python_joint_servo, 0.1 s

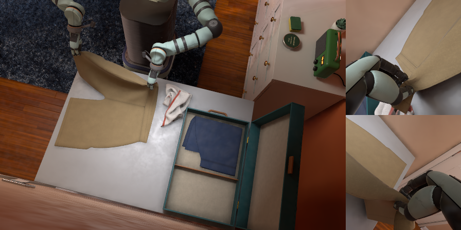R joints 100 73 -72 110 95 -87 90, 578 -203 229, -1 0 -100, 100 0 -1, 1, tips 14 37 102, 18 51 105, 3 50 104. L joints 95 64 -81 103 79 -75 91, 612 184 133, 0 1 -100, -100 -1 0, 1, tips 15 -36 102, 19 -50 105, 3 -49 104. Torso joints 164. Base. Camera 1207 361 1495, -32 -2 -95, -25 97 7
right.servo_j([1.741, 1.281, -1.260, 1.926, 1.660, -1.516, 1.566])
right.gripper.move(0.001)
right.move_thumb(0.014, 0.037, 0.102)
right.move_index(0.018, 0.051, 0.105)
right.move_middle(0.003, 0.050, 0.104)
left.servo_j([1.651, 1.125, -1.416, 1.796, 1.385, -1.305, 1.593])
left.gripper.move(0.001)
left.move_thumb(0.015, -0.036, 0.102)
left.move_index(0.019, -0.050, 0.105)
left.move_middle(0.003, -0.049, 0.104)
torso.move(0.164)
base.move(0.000, 0.000, 0.000)

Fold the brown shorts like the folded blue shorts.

right.servo_j([1.741, 1.280, -1.260, 1.923, 1.660, -1.516, 1.565])
right.gripper.move(0.000)
right.move_thumb(0.016, 0.059, 0.089)
right.move_index(0.017, 0.032, 0.096)
right.move_middle(0.004, 0.042, 0.100)
left.servo_j([1.649, 1.150, -1.418, 1.853, 1.382, -1.325, 1.631])
left.gripper.move(0.000)
left.move_thumb(0.016, -0.060, 0.089)
left.move_index(0.016, -0.030, 0.096)
left.move_middle(0.004, -0.040, 0.100)
base.move(0.012, 0.000, 0.000)
